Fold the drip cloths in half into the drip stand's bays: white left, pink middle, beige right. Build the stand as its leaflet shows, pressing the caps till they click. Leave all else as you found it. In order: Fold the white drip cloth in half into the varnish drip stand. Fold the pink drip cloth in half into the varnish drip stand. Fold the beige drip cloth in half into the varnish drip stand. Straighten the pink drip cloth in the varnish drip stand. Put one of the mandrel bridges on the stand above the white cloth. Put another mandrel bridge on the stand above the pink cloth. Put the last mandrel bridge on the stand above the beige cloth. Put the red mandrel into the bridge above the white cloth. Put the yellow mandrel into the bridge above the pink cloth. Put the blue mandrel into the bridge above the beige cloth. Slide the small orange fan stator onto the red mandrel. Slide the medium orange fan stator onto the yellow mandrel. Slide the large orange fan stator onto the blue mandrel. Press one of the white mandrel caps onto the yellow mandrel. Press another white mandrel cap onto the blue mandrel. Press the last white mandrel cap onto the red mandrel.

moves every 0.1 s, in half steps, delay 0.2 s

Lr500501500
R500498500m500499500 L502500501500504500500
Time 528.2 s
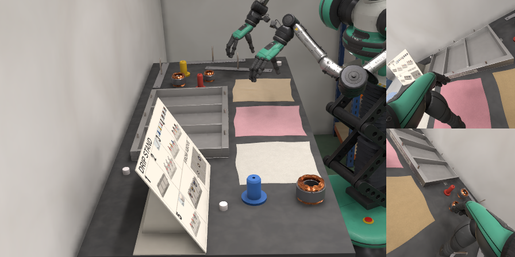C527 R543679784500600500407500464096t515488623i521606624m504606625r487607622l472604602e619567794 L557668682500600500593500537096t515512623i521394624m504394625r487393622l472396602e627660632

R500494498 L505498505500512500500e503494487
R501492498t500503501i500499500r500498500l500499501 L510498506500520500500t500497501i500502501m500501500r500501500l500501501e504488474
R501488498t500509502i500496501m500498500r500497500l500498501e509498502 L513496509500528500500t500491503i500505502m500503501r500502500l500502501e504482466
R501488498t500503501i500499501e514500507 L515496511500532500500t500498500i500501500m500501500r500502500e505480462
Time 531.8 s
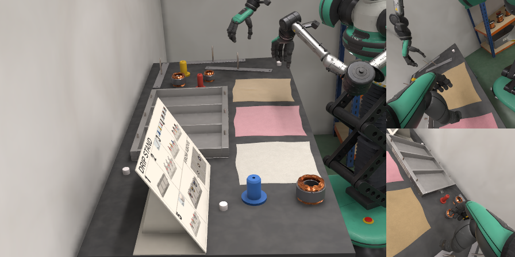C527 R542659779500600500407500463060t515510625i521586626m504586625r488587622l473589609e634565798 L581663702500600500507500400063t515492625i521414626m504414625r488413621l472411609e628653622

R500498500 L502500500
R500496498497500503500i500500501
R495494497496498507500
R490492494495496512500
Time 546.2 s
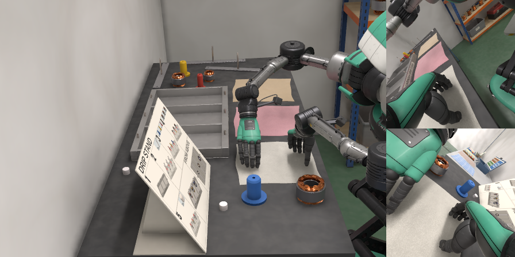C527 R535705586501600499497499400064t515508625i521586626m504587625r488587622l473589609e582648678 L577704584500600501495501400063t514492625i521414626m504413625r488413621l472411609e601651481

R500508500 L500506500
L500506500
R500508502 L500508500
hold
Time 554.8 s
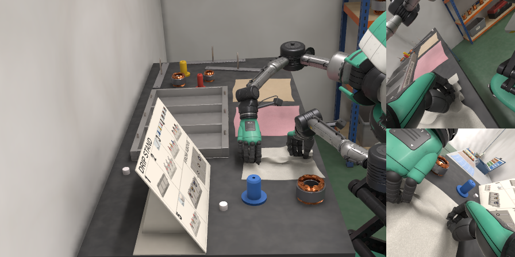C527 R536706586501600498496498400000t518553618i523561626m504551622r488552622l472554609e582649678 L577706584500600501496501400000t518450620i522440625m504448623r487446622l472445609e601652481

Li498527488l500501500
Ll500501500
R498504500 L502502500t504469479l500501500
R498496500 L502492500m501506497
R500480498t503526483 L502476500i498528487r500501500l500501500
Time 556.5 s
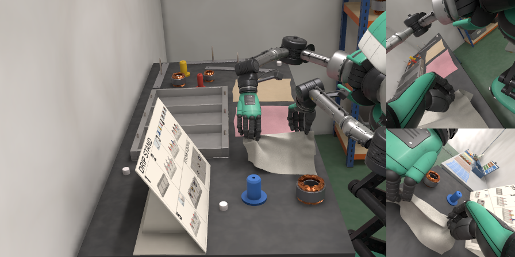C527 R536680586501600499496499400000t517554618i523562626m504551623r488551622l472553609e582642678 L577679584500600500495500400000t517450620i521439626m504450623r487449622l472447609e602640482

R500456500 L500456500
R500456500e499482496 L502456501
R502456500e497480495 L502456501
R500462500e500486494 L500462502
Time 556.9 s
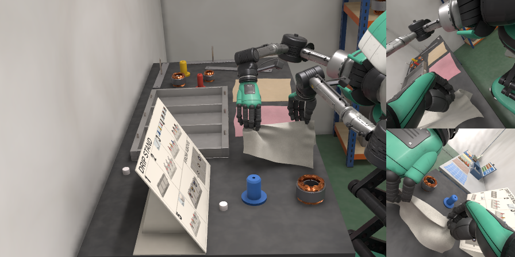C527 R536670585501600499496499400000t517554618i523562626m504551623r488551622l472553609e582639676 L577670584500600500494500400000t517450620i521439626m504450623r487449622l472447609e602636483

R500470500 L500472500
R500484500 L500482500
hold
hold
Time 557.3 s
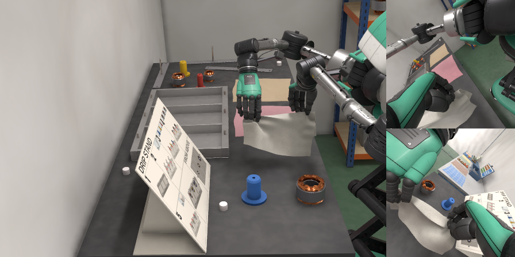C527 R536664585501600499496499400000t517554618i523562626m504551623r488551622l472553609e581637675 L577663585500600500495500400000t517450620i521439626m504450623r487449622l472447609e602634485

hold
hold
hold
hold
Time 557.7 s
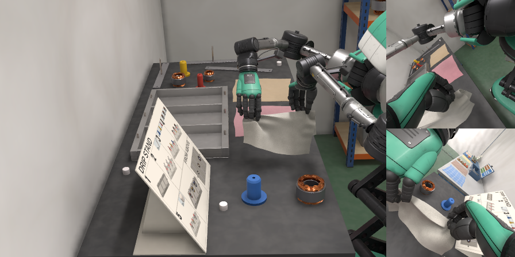C527 R536664585501600499496499400000t517554618i523562626m504551623r488551622l472553609e581637675 L577663585500600500495500400000t517450620i521439626m504450623r487449622l472447609e602634485

hold
hold
hold
hold
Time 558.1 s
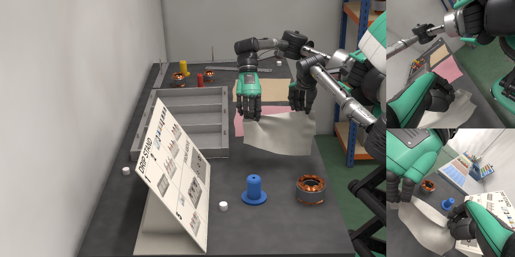C527 R536664585501600499496499400000t517554618i523562626m504551623r488551622l472553609e581637675 L577663585500600500495500400000t517450620i521439626m504450623r487449622l472447609e602634485

hold
hold
hold
hold
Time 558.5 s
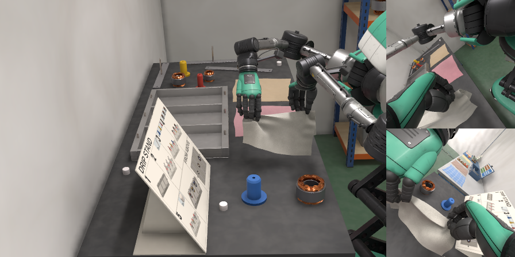C527 R536664585501600499496499400000t517554618i523562626m504551623r488551622l472553609e581637675 L577663585500600500495500400000t517450620i521439626m504450623r487449622l472447609e602634485

hold
hold
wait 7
B503497499
B509489496
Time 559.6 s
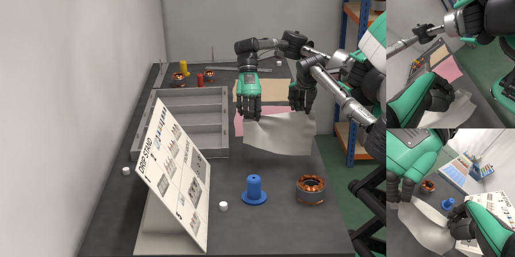C527 R536664585501600499496499400000t517554618i523562626m504551623r488551622l472553609e581637675 L577663585500600500495500400000t517450620i521439626m504450623r487449622l472447609e602634485

B516479492
Rm501492496 B522471489
B527464486
B530458484
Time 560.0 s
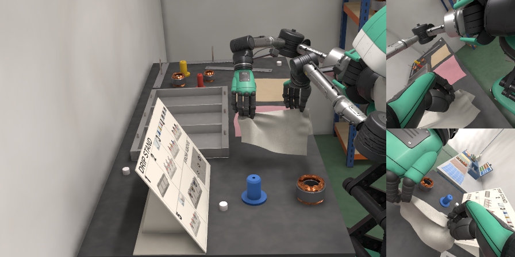C527 R528664594501600500494500400000t518554619i523562627m504551623r488551622l472553609e575637683 L569663592500600500492500400000t517450620i521439626m504450623r487449622l472447609e592634492

B532455483
R500498502 B533455483
B533457483
B530460484
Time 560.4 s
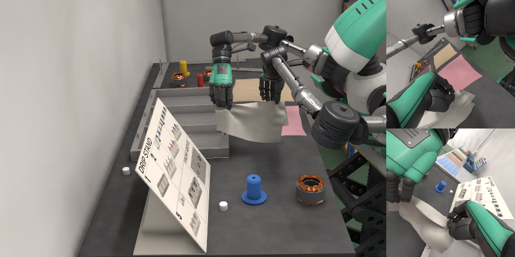C527 R511664616501600499489499401000t518554618i522562626m504551623r488551622l472553609e563637702 L552663612500600500488500401000t517450620i521439626m504450623r487449622l472447609e570634511

B526466487
B520473490
B514482493
B506491496
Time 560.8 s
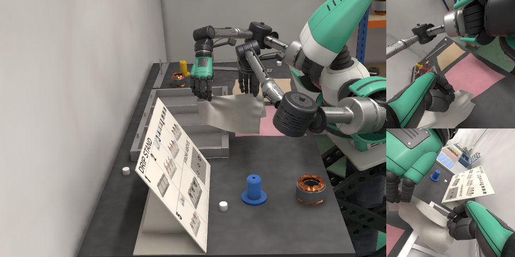C527 R497664634501600499485499401000t518554618i522562626m504551623r488551622l472553609e553637718 L538664629500600500484500401000t517450620i521439626m504450623r487449622l472447609e552634526

hold
hold
hold
hold
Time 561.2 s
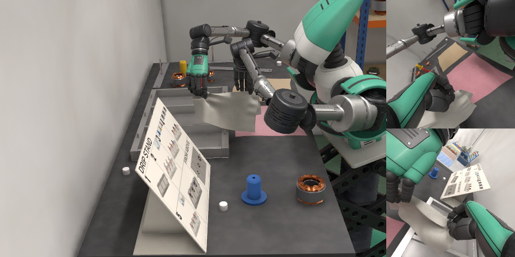C527 R496664636501600499485499401000t518554619i522562627m504551623r488551622l472553609e552637721 L537663631500600500483500401000t517450620i521439626m504450623r487449622l472447609e550634529

hold
hold
hold
hold
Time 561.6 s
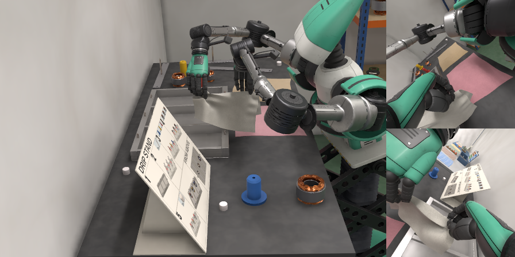C527 R496664637501600499485499401000t518554619i522562626m504551623r488551622l472553609e552637721 L537663631500600500483500401000t517450620i521439626m504450623r487449622l472447609e550634529

hold
hold
hold
hold
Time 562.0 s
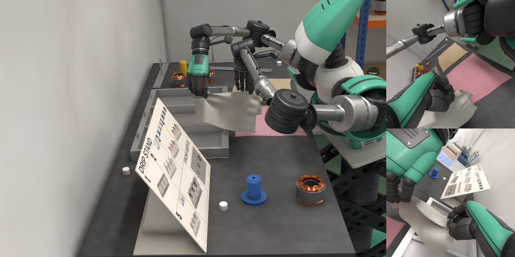C527 R496664636501600499485499401000t518554619i522562627m504551623r488551622l472553609e552637721 L537663631500600500483500401000t517450620i521439626m504450623r487449622l472447609e550634529

hold
hold
hold
hold
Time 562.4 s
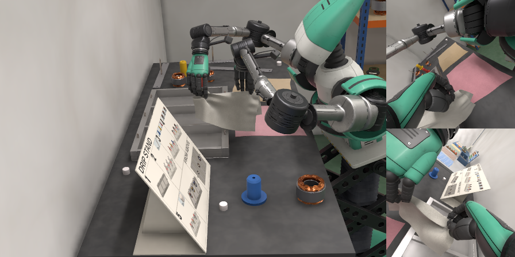C527 R496664636501600499485499401000t518554619i522562627m504551623r488551622l472553609e552637721 L537663631500600500483500401000t517450620i521439626m504450623r487449622l472447609e550634529

hold
hold
hold
R495498503 L493492504
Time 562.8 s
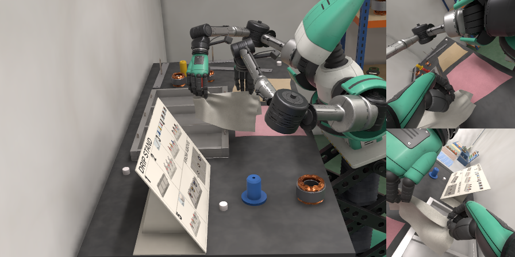C527 R496664636501600499485499401000t518554619i522562627m504551623r488551622l472553609e552637721 L537663631500600500483500401000t517450620i521439626m504450623r487449622l472447609e550634529

R486496510500502500500 L483486506500502500500
R475496515 L473480509
R468498519500504502500 L466476513500502500500
R464498520 L460476514500504500500
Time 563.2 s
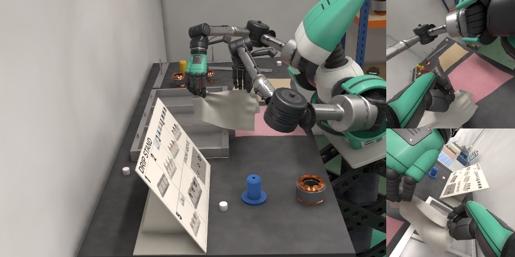C527 R493663638501600499484499401000t518554619i522562627m504551623r488551622l472553609e551637720 L534661632500600500482500402000t517450620i521439626m504450623r487449622l472447609e549633531

R462498520500504502500 L458478515
R459498519500504502500 L456484513500502500500
R457498519502504501500 L456490513500504500500e492494535
R457500519500504502500 L456496513
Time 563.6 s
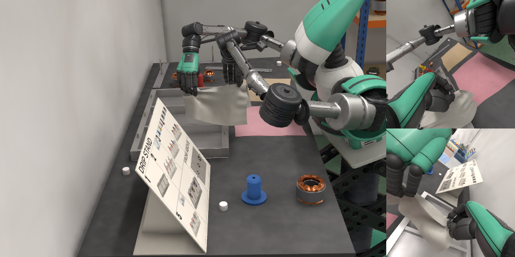C527 R486663642500600499481500402000t518554619i522562627m504551623r488551622l472553609e550637719 L526657635500600500480500402000t517450620i521439626m504450623r487449622l472447609e547633537

R457500517500504502500 L454498514
R455500518 L454500514500502502500
R454500516500502502500 L454498512
R454502516e482494478 L454500512500502500500
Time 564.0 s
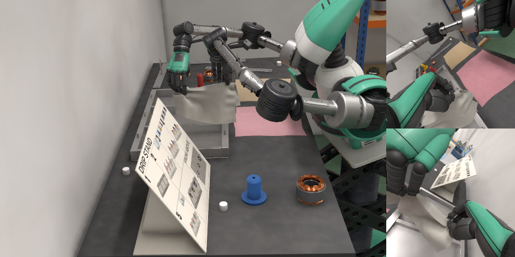C527 R476663646500600500479500402000t518554619i522562627m504551623r488551622l472553609e547637715 L516656638501600500478500402000t517450620i521439626m504450623r487449622l472447609e546633545

R454504516500502500500e481492474 L454500512500502500500e499494544
R454506516500504500500 L455504511500504502500e501490543
R460508514500504502500 L460506512e504484540
R472520511 L473524509e502496522
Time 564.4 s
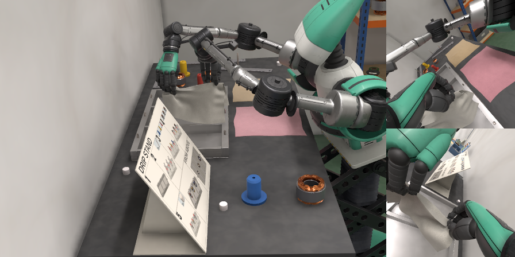C527 R465664650500600500477500403000t518554619i522562627m504551623r488551622l472553609e541636709 L504656641501600500476500403000t517450620i521439626m504450623r487449622l472447609e545632556

R483526506 L486536503e497500505
R490524502500502500500 L494538501e497508495
R496516501 L498526499e495510495
R500508500 L502512500500502500500e499508496
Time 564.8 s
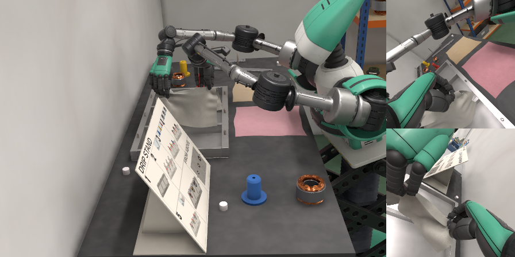C527 R461669651499600500476500403000t518554619i522562627m504551623r488551622l472553609e539638707 L500663642500600500475500403000t517450620i521439626m504450623r487449622l472447609e545632559

L502504500e501502498
hold
hold
hold
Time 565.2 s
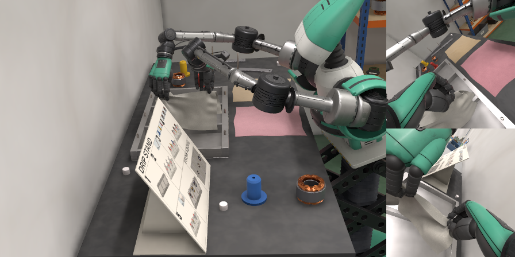C527 R460670651499600500475500403000t518554619i522562627m504551623r488551622l472553609e540638707 L500665642500600500475500403000t517450620i521439626m504450623r487449622l472447609e544633559

hold
hold
hold
hold
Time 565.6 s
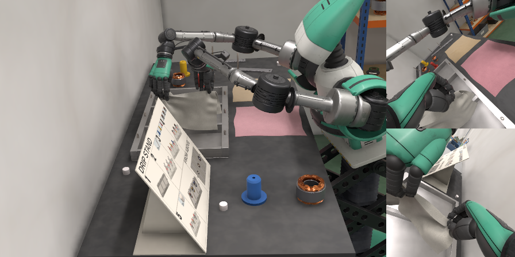C527 R460670651499600500475500403000t518554619i522562627m504551623r488551622l472553609e540638707 L500665642500600500475500403000t517450620i521439626m504450623r487449622l472447609e544633559

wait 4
R502504501 L500500500
R502508501500502500500 L500504500500502500500
R500514502500504500500 L501508498500504500500
R502518501500506500500 L501510496500506500500
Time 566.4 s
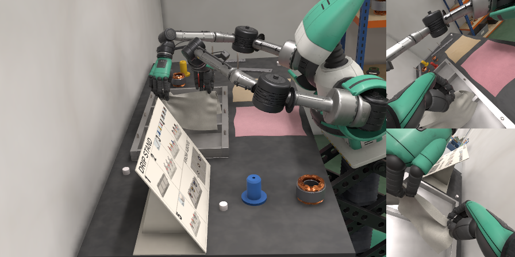C527 R461671651499600500475500403000t518554619i522562627m504551623r488551622l472553609e540638707 L500665642500600500475500403000t517450620i521439626m504450623r487449622l472447609e544633559

R502522501502506500500 L500510494500506500500
R500522500502506500500 L500512494500506500500
R499520496 L500512492
R500520492500500500500 L499512490500500500500
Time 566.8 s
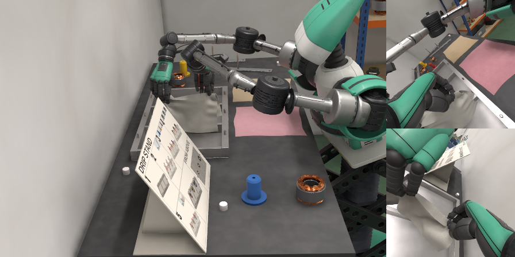C527 R461675652499600501471501404000t518554619i522562627m504551623r488551622l472553609e541640709 L500668641500600500471500404000t517450620i521439626m504450623r487449622l472447609e544635558

R499518488500498500500 L498512486500498500500
R498514486500498500500 L498510486
R496512485500498500500 L500510485500498500500
R496512483 L501510487
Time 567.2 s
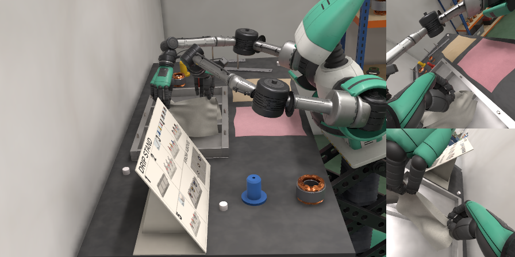C527 R461679650500600501471501404000t518554619i522562627m504551623r488551622l472553609e540641708 L499670639500600500470500404000t517450620i521439626m504450623r487449622l472447609e544636556

R497512482500498500500 L499510488500498500500
R496512483 L497512488
R496512483500496500500 L498514490500496500500
R496512483500492500500 L498516490500492500500
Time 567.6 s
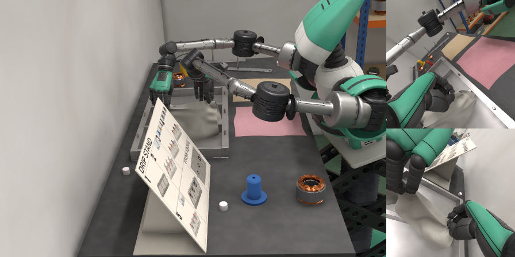C527 R460682646500600501473501404000t518554619i522562627m504551623r488551622l472553609e538642706 L499673636500600500472500404000t517450620i521439626m504450623r487449622l472447609e543638553

R494510483498492500500 L498516490500492500500
R493508481498492500500 L498518492500492500500e502502483
R493508481500492502500 L499518494500492500500e504500483
R494508483500492502500 L499518496500492502500
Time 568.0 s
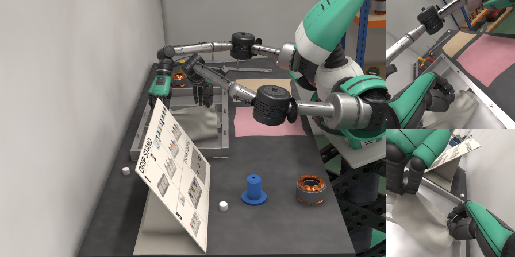C527 R459685642500600500477500403000t518554619i522562627m504551623r488551622l472553609e536644702 L498677634500600500476500403000t517450620i521439626m504450623r487449622l472447609e544639549

R494506485500492500500 L499516496500492500500
R494504491 L499512496
R497502495500498500500 L498504499500498500500
L500500500
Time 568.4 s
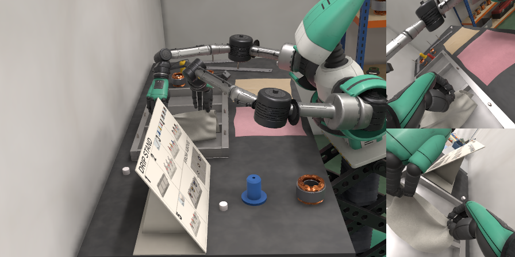C527 R457686639500600501483501401000t518554619i522562627m504551623r488551622l472553609e533644698 L498681633500600500482500402000t517450620i521439626m504450623r487449622l472447609e544640547

hold
hold
hold
hold
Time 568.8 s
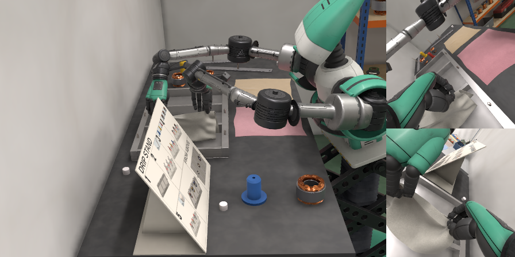C527 R457686638500600501484500401000t518554619i522562627m504551623r488551622l472553609e533645698 L498681633500600500483500402000t517450620i521439626m504450623r487449622l472447609e544640547

hold
R499500496 L500500498
R498500490500498500500 L499504494500498500500
R496502485 L499506488500496500500
R495504481500496500500 L498508484
R495506479 L496510483500496500500
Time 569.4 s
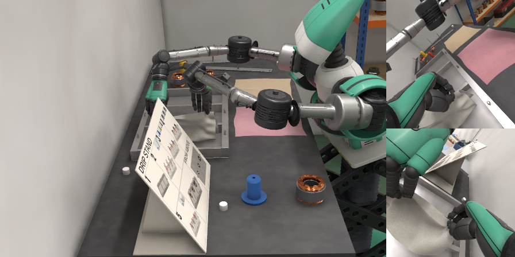C527 R457687637500600500485500401000t518554619i522562627m504551623r488551622l472553609e533645697 L497682632500600500484500401000t517450620i521439626m504450623r487449622l472447609e544640546

R495506481500496500500e493496479 L498512484
R495506481 L498510484500496500500
R495506481500498502500 L498510484
R495508479500496502500 L498512484500496500500
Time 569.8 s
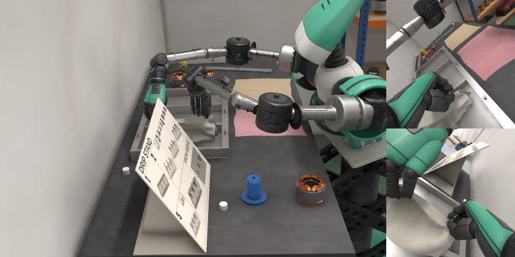C527 R455688632500600500487501401000t518554619i522562627m504551623r488551622l472553609e531645692 L496684628500600500486500401000t517450620i521439626m504450623r487449622l472447609e544641542

R495506481500496500500 L498512484500496500500
R497506480500496500500 L498512484500496500500
R497506480 L500514485500496500500
R499508480500496500500 L500514485
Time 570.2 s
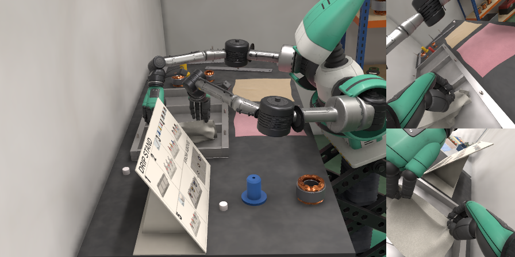C527 R454690628500600501490501400000t518554619i522562627m504551623r488551622l472553609e529646687 L496687625500600500489500401000t517450620i521439626m504450623r487449622l472447609e545643539

R499508480500496500500 L498512486500496500500
R497510480500496500500 L498514486e506498484
R497510480 L500514485500496500500
R499510482500498500500 L500514485
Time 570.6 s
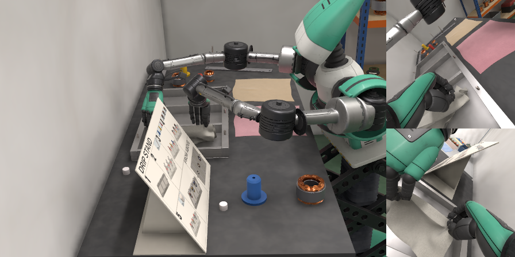C527 R454692624500600501493501400000t518554619i522562627m504551623r488551622l472553609e528647683 L495690622500600500492500400000t517450620i521439626m504450623r487449622l472447609e546643536

R499510482500496500500 L500514485500496500500
R499512482 L500516485
R497510482500496502500 L499516488502496500500
R498508486 L499512490
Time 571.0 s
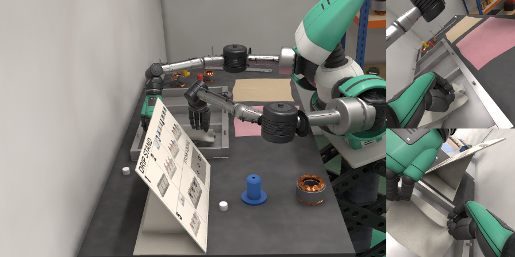C527 R454694619500600501495501400000t518554619i522562627m504551623r488551622l472553609e527648678 L495694619500600500494500400000t517450620i521439626m504450623r487449622l472447609e546645533

R499506490500498500500 L500508492
L501504496
R500500498
hold
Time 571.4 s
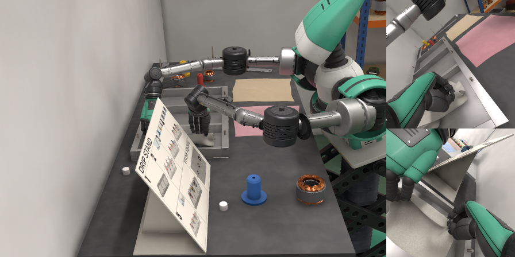C527 R453696617500600501497501400000t518554619i522562627m504551623r488551622l472553609e526649676 L495696617500600501496501400000t517450620i521439626m504450623r487449622l472447609e547646531

hold
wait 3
R501502498 L501504498
R502508493 L502510493
R502514491500502500500 L501516487498500500500
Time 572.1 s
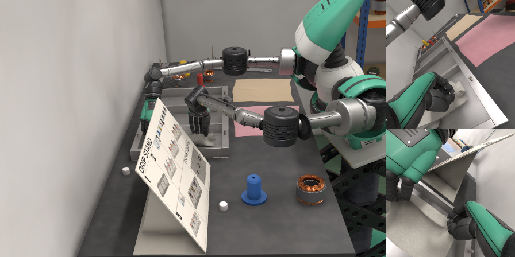C527 R453696617500600501497501400000t518554619i522562627m504551623r488551622l472553609e526649676 L495696617500600501496501400000t517450620i521439626m504450623r487449622l472447609e547646531

R501518489 L500518485
R501520489498502500500 L502520485500502500500
R503520487 L502520485
R501516489 L501516487
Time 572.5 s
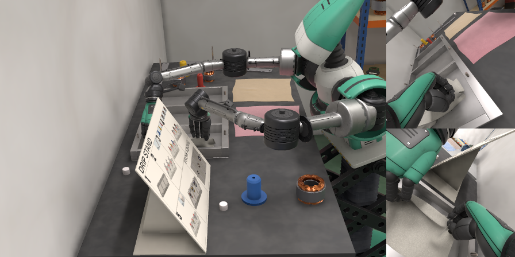C527 R454700615500600500496500400000t518554619i522562627m504551623r488551622l472553609e526651675 L495700614500600500495500400000t518450620i521439626m504450623r487449622l472447609e548648529

R500510492500502500500 L502512491
L501506496
L501502498498500500500
R500500502t502515490i498477490m501498498r500503500l500503500 Lt502480488i499521491m501501498r500497500l500496500
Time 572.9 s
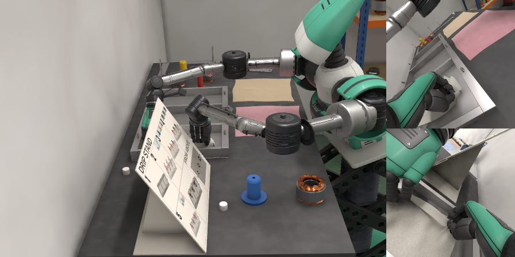C527 R454702613500600500495500400000t518554619i522562627m504551623r488551622l472553609e526652675 L495703612500600500495500400000t518450620i521439626m504450623r487449622l472447609e548650528

Rt499493501i498491496m500507501r500509500l500508500 Lt499503500i500507497m500492501r500492500l500490500
Rt497477505i497502498m500514502r500510500l500511500 L500498500t497520504i500497499m500486503r500487500l500487500
Rt496474506i497503499m500515503r500509500l500508500 Lt497523504i499496499m500485503r500489500l500491500
Rt496472507i498503500m500516504r500507500l500508500 Lt498522504i499494500m500489502l500494500
